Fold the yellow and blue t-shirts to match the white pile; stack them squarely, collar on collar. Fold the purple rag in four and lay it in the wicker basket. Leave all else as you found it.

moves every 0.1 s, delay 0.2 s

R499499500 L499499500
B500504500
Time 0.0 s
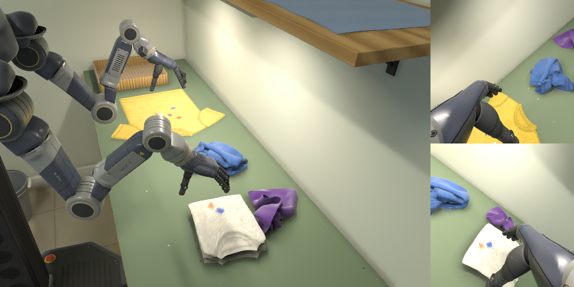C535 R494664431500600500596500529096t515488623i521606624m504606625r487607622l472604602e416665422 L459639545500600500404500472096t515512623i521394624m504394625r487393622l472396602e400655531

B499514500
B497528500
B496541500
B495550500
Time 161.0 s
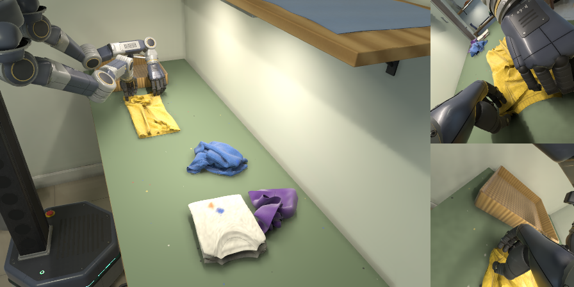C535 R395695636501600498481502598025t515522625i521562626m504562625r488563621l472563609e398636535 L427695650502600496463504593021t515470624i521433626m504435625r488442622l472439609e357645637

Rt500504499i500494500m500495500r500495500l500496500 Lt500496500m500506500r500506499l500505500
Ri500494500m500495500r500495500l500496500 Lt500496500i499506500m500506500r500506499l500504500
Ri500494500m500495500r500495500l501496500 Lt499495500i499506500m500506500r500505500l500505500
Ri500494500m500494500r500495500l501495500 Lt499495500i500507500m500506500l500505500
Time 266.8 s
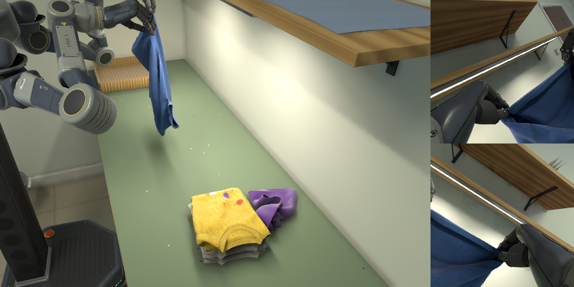C535 R454575504563569537566428523000t512543625i520551626m503552626r487547622l473549610e433593414 L445576567563573472426567509000t514461626i522450626m503452626r487453622l472451609e380629608

hold
hold
Li498510496
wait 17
R496500504500499500500e501497502 L499500504
R493501508500497501500e502497504 L499500510500501499500
R489501514500495501500e504496509 L498501516501502499500
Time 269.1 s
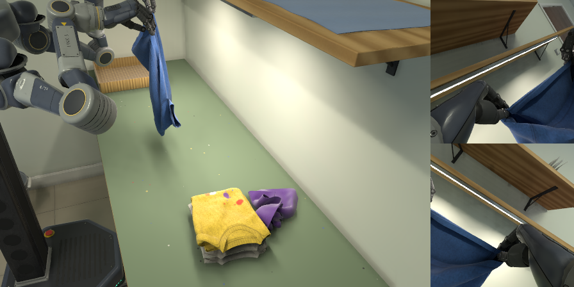C535 R454575504563569537566428523000t512543625i520551626m503552626r487547622l473549610e433592414 L445576567563573472426567509000t514461626i521449626m503452626r487453622l472451609e380630608

R486502518500494501500 L497501520501502499500
R486502519500493501500 L497501522501502499500
R486502519500493501500 L498502522501502499500
R486502519500494502500 L498501520501502499500
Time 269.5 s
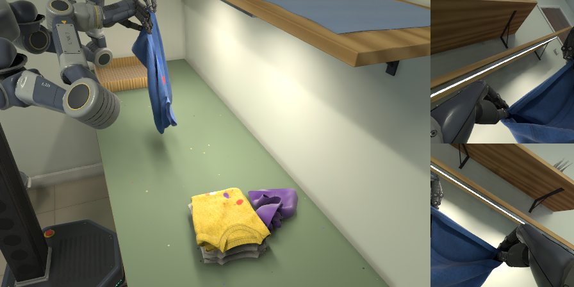C535 R449576511559570541565429528000t512543625i520551626m503552626r487547622l473549610e435591419 L444577575563572471428568512000t514461626i521449626m503452626r487453622l472451609e376632609

R487502518500494502500 L498501519501502499500
R487502518500493501500e504498512 L499502519501502499500
R486502518501493501500e504499512 L499501519501502499500
R485502519501493501500e505500515 L498501518501502499500
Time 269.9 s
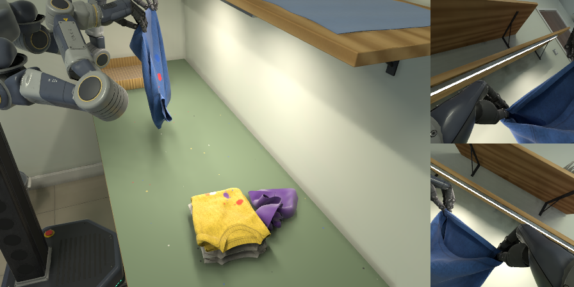C535 R443577520552571547563431534000t512543625i520551626m503552626r487547622l473549610e438590426 L444578584563572470429569515000t514461626i521449626m503452626r487453622l472451609e374634609

R486502519500493501500e505500514 L499501517501502499500
R487502518500493501500e503499513 L499501517501502499500
R487501518500493501500 L499501516501502499500
R486501518500493501500 L500501515501502499500
